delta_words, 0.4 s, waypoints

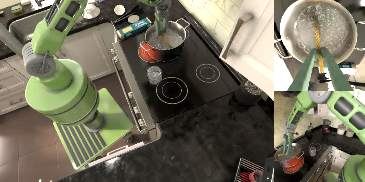R 56 824 931, 0 93 37, -87 18 -45, 14. Camera 972, -12 86 49, 99 14 0

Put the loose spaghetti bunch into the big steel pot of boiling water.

R right 4 down 12 near 7 tipaway 1 close 6
